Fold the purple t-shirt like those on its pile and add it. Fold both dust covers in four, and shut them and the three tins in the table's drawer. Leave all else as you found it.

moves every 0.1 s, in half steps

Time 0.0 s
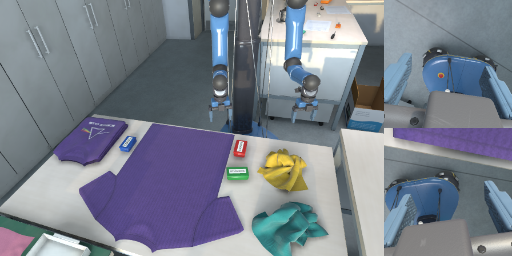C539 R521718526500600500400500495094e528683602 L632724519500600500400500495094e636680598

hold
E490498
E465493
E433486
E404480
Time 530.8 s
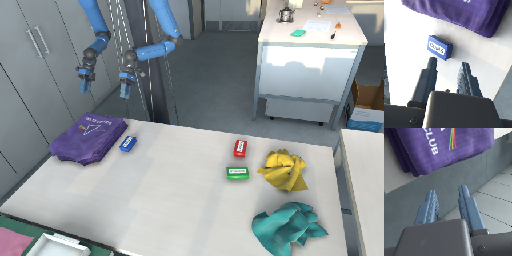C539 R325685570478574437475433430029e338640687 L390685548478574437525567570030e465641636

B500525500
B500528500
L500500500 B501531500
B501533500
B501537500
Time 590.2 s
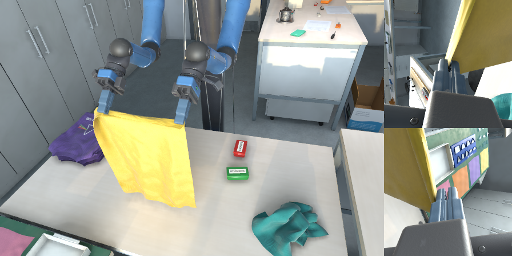C539 R415617413475558422479418446003e440616531 L479617391471558424520582554003e524618502

hold
hold
hold
hold
hold
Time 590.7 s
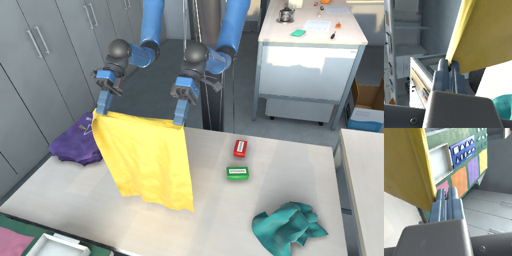C539 R415617413475557422480418446003e440616531 L478617391471558424520582554003e524618502

hold
hold
hold
hold
hold
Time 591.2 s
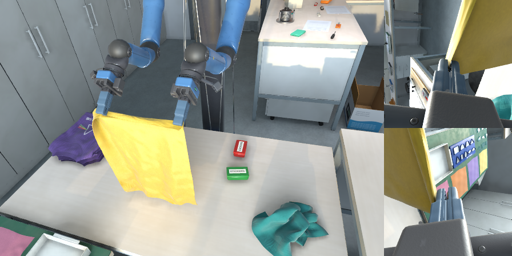C539 R415617413475557422480418446003e440616531 L478617391471558424520582554003e524618502

hold
hold
hold
hold
hold
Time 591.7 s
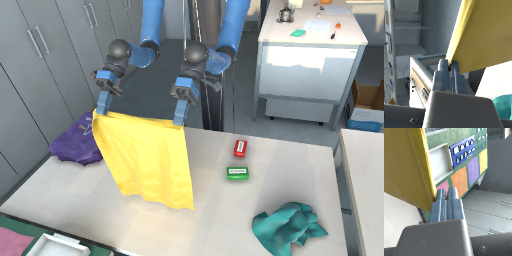C539 R415617413475557422480418446003e440616531 L478617391471558424520582554003e524618502

hold
hold
hold
hold
hold
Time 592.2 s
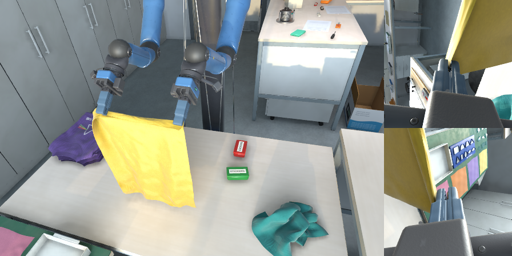C539 R415617413475557422480418446003e440616531 L478617391471558424520582554003e524618502

hold
hold
hold
hold
hold
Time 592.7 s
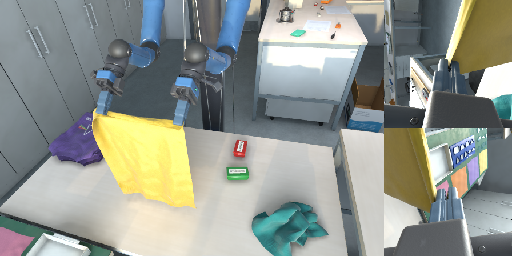C539 R415617413475557422480418446003e440616531 L478617391471558424520582554003e524618502

hold
hold
hold
R489502506 L519500493
R491512511504502505500 L521510499
R495522517 L523520505
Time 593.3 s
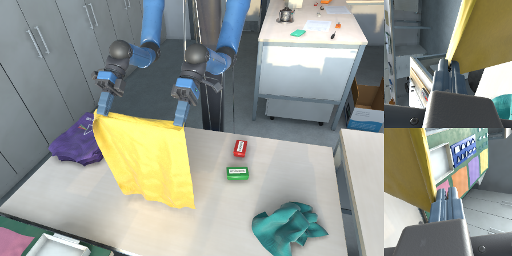C539 R415619414475558422481418446003e440616532 L478619392471558424520582554003e524618503

R496528518 L522526509499492496500
R497530522504504505500 L521530512
R498530526 L520530516
R501530527 L521530518499494498500
R504530530503502503500 L522530522
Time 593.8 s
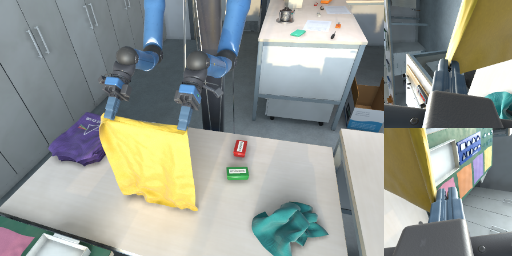C539 R417627419473559424481419445003e442622537 L480627397473558423519581555003e526624508

R505530534 L524528526501494496500
R507528540505502502500 L526526533
R508528546 L526526538501496497500
R509526550504502501500 L529526541503498497500
R510526552504500501500 L530526545
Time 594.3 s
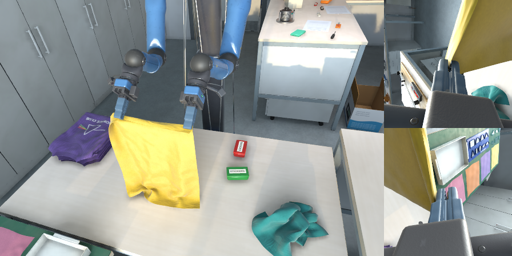C539 R421635430473561425480421443003e444630546 L484635408475560424520580557003e529632517

R510528552505500502500 L530528545501496497500
R510530554 L530530545501496497500
R510532554504502501500 L531530546503496497500
R511532556 L532532548
R511534557 L532532548501496497500
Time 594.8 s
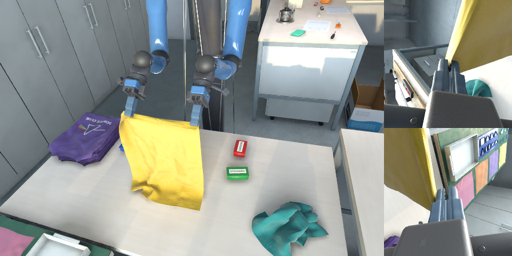C539 R426642442474563427480422441003e446638558 L489642420475562426520578559003e535639530

R511534557505502502500 L530532549501496497500
R511536557 L530534551501496497500
R511538557 L530536551501496497500
R511540557504500501500 L530538549503496497500
R511540557506500500500 L530540549505498496500
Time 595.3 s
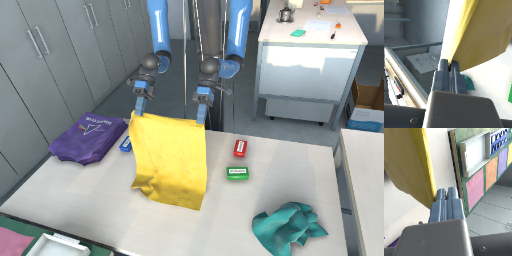C539 R431653458474565428479424439003e449644573 L494653436476564427521577561003e541645544

R511542557506502500500 L530542551
R511544557507502502500 L532544550502496495500
R511546557507500502500 L532544548504496494500
R511546557 L530544549505496496500
R511546557507502502500 L530546549503496497500
